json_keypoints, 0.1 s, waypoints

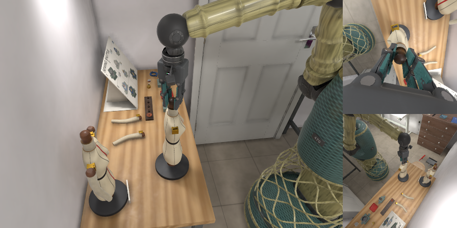R 792 -130 1153, 0 0 -100, 78 -62 0, 26. Base. Camera 953 426 1614, -20 -71 -67, -96 27 0
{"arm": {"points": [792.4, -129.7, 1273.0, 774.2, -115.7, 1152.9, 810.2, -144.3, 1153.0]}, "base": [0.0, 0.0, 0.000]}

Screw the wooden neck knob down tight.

{"arm": {"points": [790.9, -128.7, 1272.7, 781.4, -114.1, 1152.7, 799.9, -143.6, 1152.7]}, "base": [-0.2, 0.0, 0.000]}
